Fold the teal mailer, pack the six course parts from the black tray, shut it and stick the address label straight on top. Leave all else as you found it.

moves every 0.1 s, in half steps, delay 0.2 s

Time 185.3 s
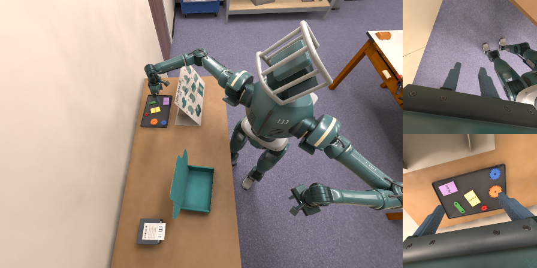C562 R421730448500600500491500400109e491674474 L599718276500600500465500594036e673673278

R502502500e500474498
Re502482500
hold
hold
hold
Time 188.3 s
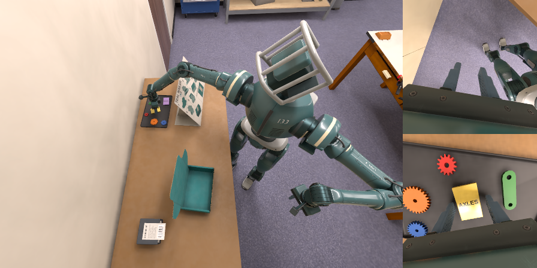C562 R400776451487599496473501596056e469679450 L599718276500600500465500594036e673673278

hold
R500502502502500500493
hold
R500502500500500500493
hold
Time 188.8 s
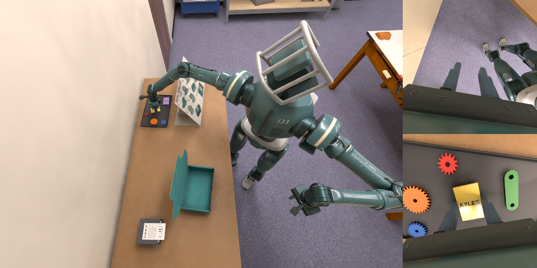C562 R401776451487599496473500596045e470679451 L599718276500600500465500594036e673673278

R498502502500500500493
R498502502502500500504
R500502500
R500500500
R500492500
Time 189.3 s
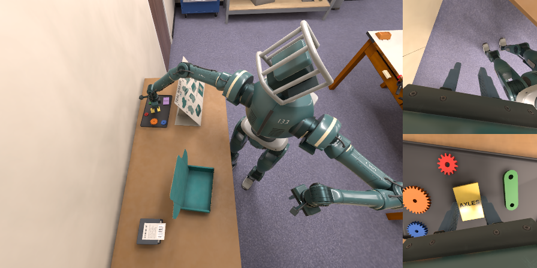C562 R401776451487599496473500596044e470679451 L599718276500600500465500594036e673673278

R500466500
R498438498
R498422498
R498426498
R500454500
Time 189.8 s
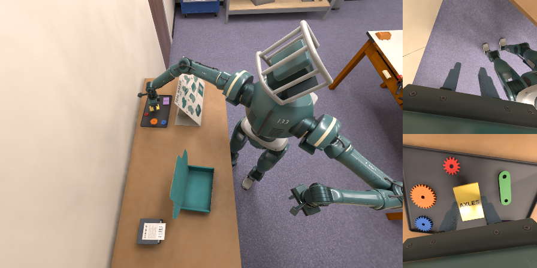C562 R401763451487599497473500596044e473674457 L599718276500600500465500594036e673673278

R500484500
hold
hold
hold
hold
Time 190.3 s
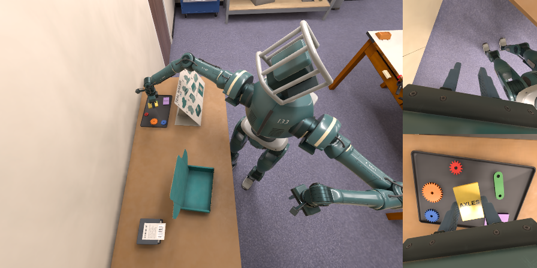C562 R401760451487599496473500596044e475673459 L599718276500600500465500594036e673673278

R506452490
R515406477498494500500
R532390459500470500500
R549408440502446498500
R562422421502432498500
R572430411502426496500
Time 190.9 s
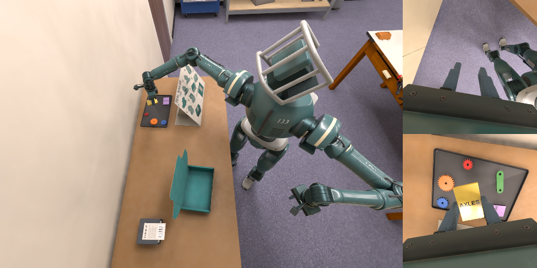C562 R407740443488599494454499589044e483668468 L599718276500600500465500594036e673673278

R578434406502426496500
R580434402502424496500e508504508
R580438404502424496500
R580444404502426496500
R582454400502432496500
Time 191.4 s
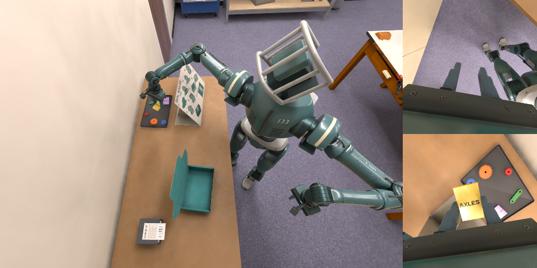C562 R426723420494599491409499542044e487667471 L599718276500600500465500594036e673673278

R583460398502438498500
R585470396502446498500
R587476396502450498500
R587482394502450500500
R587484396502450500500
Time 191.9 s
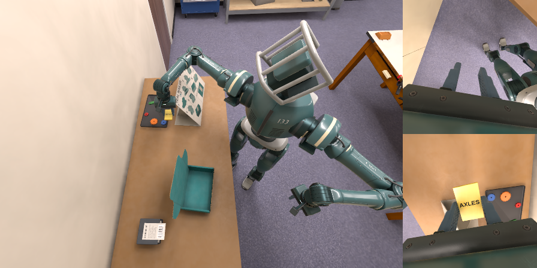C562 R447713393500600492401499490044e480668464 L599718276500600500465500594036e673673278

R587486396502452500500
R587486394502452500500e439510401 Le500500498
R581490392502452500500e441508387
R573494391502452500500e448502374
R561504387502454500500
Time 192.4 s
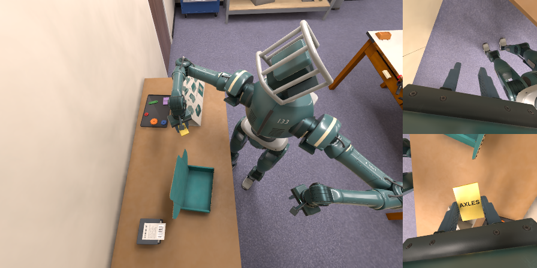C562 R471709363502600496417499444044e464671441 L599718276500600500465500594036e673673278

R549510384500454500500
R535522380500456502500
R522530375500458502500
R512536373500458502500
R504538372498458504500
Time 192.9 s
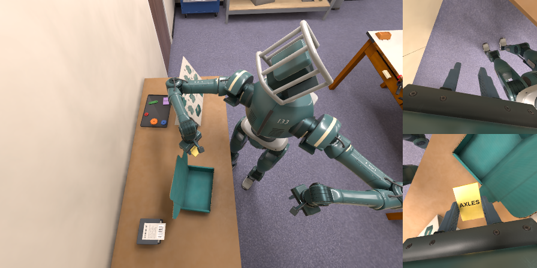C562 R481713334503600499443500418044e458674405 L599718276500600500465500594036e673673278

R500542370498460504500
R500544372500460504500
R499554386500460504500
R498564408498464504500
R497576438498478502500
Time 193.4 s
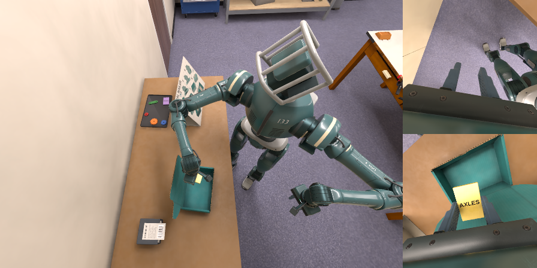C562 R482726299501600501480501402044e467677374 L599718276500600500465500594036e673673278

R496584464
R495594484
R496596496
R496562500
R498524502
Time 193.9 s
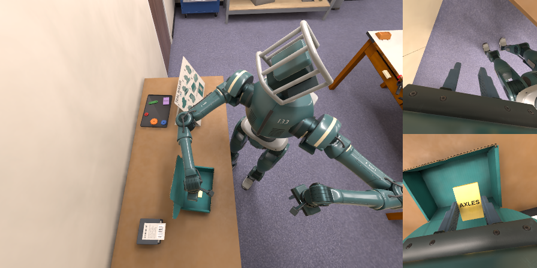C562 R482746292500600501486501401044e474687366 L599718276500600500465500594036e673673278

hold
hold
R483524479500498500500
R466550459
R470570465500498500500
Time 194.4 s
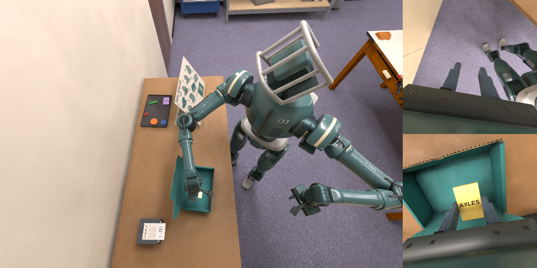C562 R481751291500600500486500401044e475689365 L599718276500600500465500594036e673673278

R483578481
R494582492
R498578498
R498562498
R500542498498500502514
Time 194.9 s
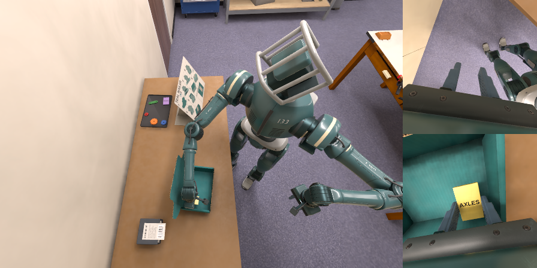C562 R477771286501600500487500401044e484697358 L599718276500600500465500594036e673673278

R500520500498500500510
R500506502500500500500
hold
hold
R500494500
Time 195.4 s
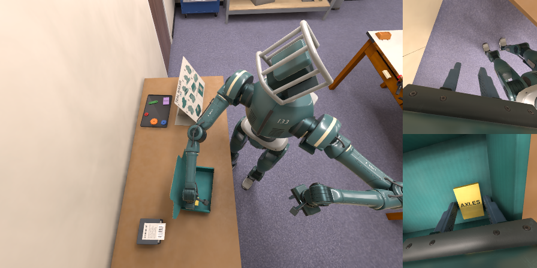C562 R476776286500600500487500401054e487699357 L599718276500600500465500594036e673673278

R500482500
R500438500
R500392500
R498366500
R500364502
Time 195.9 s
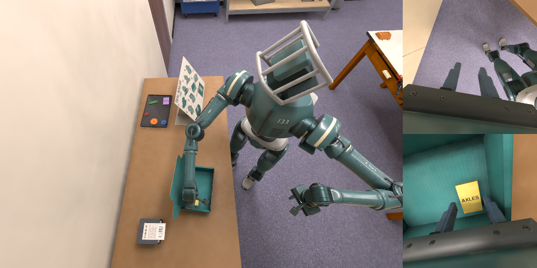C562 R476764286500600500487500401054e482694359 L599718276500600500465500594036e673673278

R500364500
R500362500
R498364500
R498366500
R498368502
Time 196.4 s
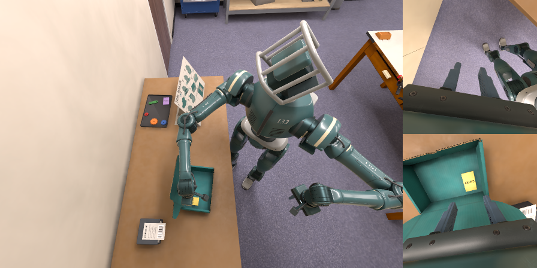C562 R476725286500600499487499401054e476677361 L599718276500600500465500594036e673673278

R494374506502502500493
R483396525500514500500
R468422545498526498493
R445456575498544494500
R432480595498556492500
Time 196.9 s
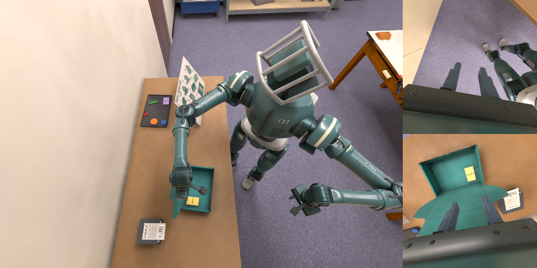C562 R473699291500600499478499402046e473663365 L599718276500600500465500594036e673673278

R425496608496562492500
R425502610496562492500
R425506612496564492500
R425510612496564492500
R429518611496564494500
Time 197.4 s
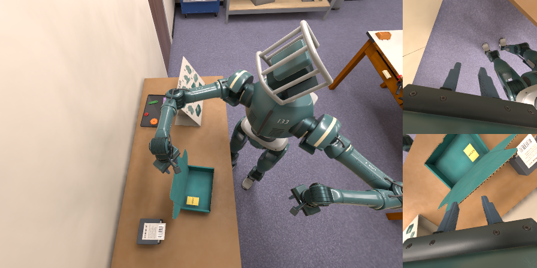C562 R454697319505600493431498428046e460666393 L599718276500600500465500594036e673673278

R431524611494562496500
R433532613492562498500
R437538613492562498500
R441542611492562498500
R439544613492564500500
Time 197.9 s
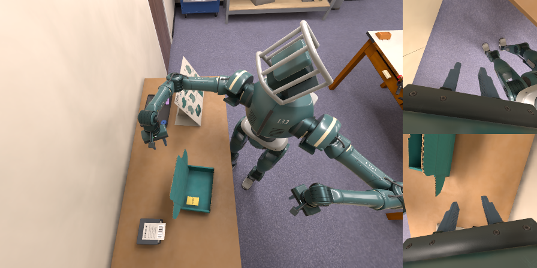C562 R436704348501599484403498477046e459671424 L599718276500600500465500594036e673673278

R439546613492562500500
R439548613492562500500
R441548611492562500500
R441546611492564500500
R439546611494564500500
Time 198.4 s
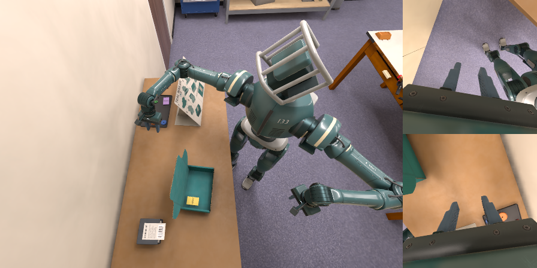C562 R421716378490597479406498535046e469672450 L599718276500600500465500594036e673673278

R437548611494562502500
R437550611494562504500
R437552611496564508500
R437552609498564508500
R435552607498562508500
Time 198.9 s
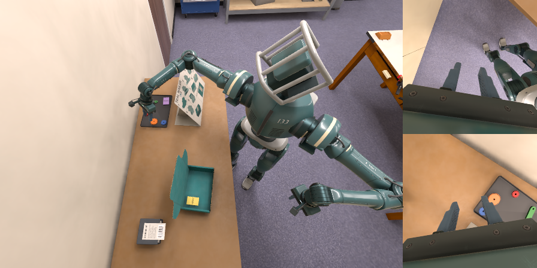C562 R405728407476596483441500580046e477669461 L599718276500600500465500594036e673673278

R435552607496562508500
R437554605496562508500
R444560593498560508500
R455570574498552508500
R470580549500532504500
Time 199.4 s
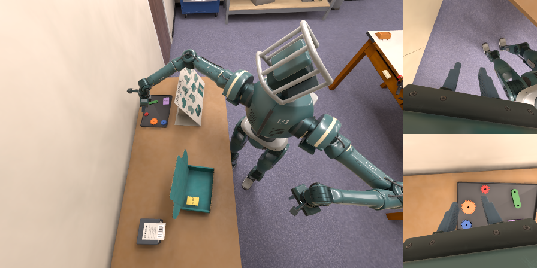C562 R388743434465593498493500600046e476670460 L599718276500600500465500594036e673673278

R483582529500512502500
R492554510
R498522502
hold
hold
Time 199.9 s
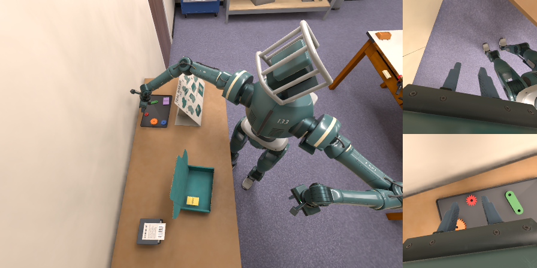C562 R384758442462593503508500600046e471676454 L599718276500600500465500594036e673673278

hold
hold
R498540500500514500500
R496578500500528500500
R496586498500522500500
R498568500
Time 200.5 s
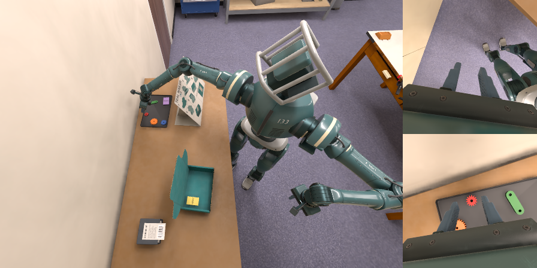C562 R384765442463593506517500599046e469680450 L599718276500600500465500594036e673673278

R500544502
R500524500
hold
hold
hold
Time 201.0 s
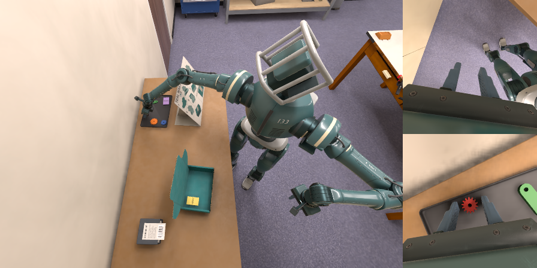C562 R383776442463593508521500598046e467686444 L599718276500600500465500594036e673673278

R500504500500500498493
hold
R500504500502500500493
hold
R500504500500500500493
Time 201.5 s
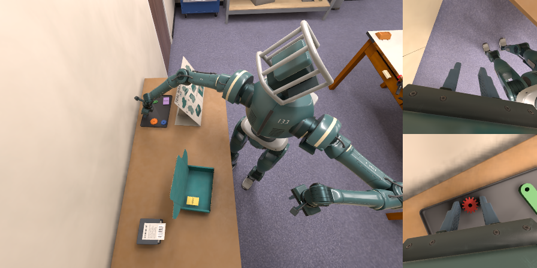C562 R383776442463593508521500598034e467686444 L599718276500600500465500594036e673673278

hold
R500504502500500498493
hold
R502504500500500500493
R502504500500500500504
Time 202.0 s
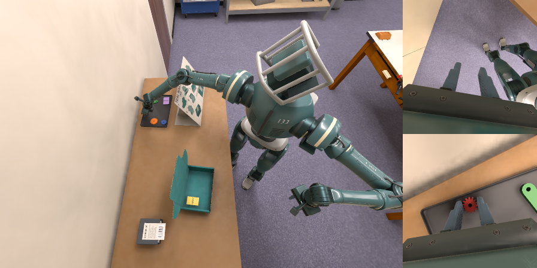C562 R383776442463593507521501598029e467687444 L599718276500600500465500594036e673673278

hold
hold
R502502500
R502500500
R500482500
R500452500
